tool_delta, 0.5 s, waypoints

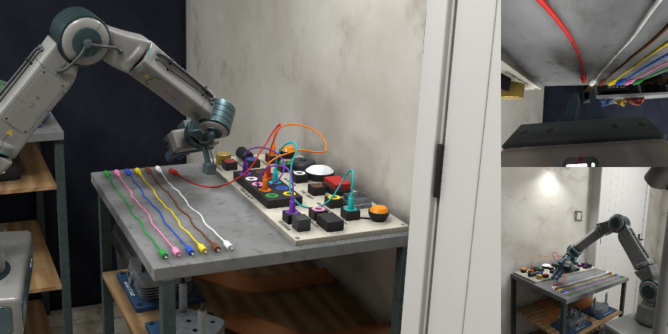R -167 557 1887, -46 58 67, -82 0 -57, 18. Base. Camera 606, 1 29 96, 100 -2 0

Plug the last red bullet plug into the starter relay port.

R528501520 B500500500
